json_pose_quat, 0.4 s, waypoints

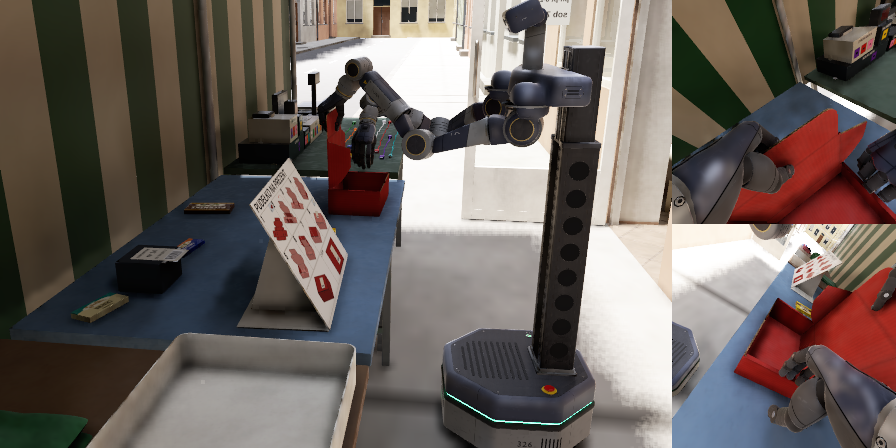R 536 -199 909, -5 2 -100, 19 98 1, 47, tips 15 17 124, 21 77 126, 4 82 128, -13 77 121, -28 79 109. L 643 -50 1059, -9 -26 -96, -97 25 2, 0, tips 17 -41 123, 21 -53 126, 4 -51 124, -13 -49 122, -27 -48 109. Base. Camera 411 1985 1398, 11 -94 -31, -99 -11 -1
{"right": {"position": [0.536, -0.199, 0.909], "rotation": [0.026, -0.095, -0.995, -0.010], "gripper": 0.047, "thumb": [0.015, 0.017, 0.124], "index": [0.021, 0.077, 0.126], "middle": [0.004, 0.082, 0.128], "ring": [-0.013, 0.077, 0.121], "little": [-0.028, 0.079, 0.109]}, "left": {"position": [0.643, -0.050, 1.059], "rotation": [0.115, 0.606, -0.784, 0.075], "gripper": 0.000, "thumb": [0.017, -0.041, 0.123], "index": [0.021, -0.053, 0.126], "middle": [0.004, -0.051, 0.124], "ring": [-0.013, -0.049, 0.122], "little": [-0.027, -0.048, 0.109]}, "base": [0.000, 0.000, 0.000]}

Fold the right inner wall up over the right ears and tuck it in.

{"right": {"position": [0.534, -0.238, 0.920], "rotation": [0.095, -0.225, -0.969, -0.028], "gripper": 0.044, "index": [0.021, 0.076, 0.126], "middle": [0.003, 0.077, 0.126]}, "left": {"position": [0.643, -0.051, 1.049], "rotation": [0.117, 0.606, -0.784, 0.069], "thumb": [0.010, -0.068, 0.110], "index": [0.019, -0.033, 0.116], "middle": [0.005, -0.044, 0.120], "ring": [-0.012, -0.046, 0.122]}, "base": [0.000, 0.001, 0.000]}
